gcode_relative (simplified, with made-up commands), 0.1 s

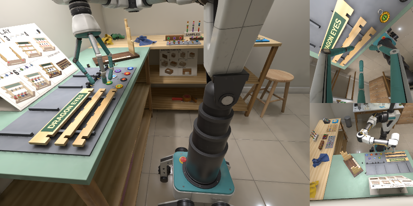R 418 -17 926, -15 23 -96, -98 -15 12, 57, tips 0 -35 199, 30 18 200, -30 17 199. Base. Camera 176 432 1143, 10 -81 -58, -99 -9 -5

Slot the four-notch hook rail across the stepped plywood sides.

G91 G1 X-0.6 Y13.0 Z-0.5 A-2.6 B-0.5 C-1.4 S57.1
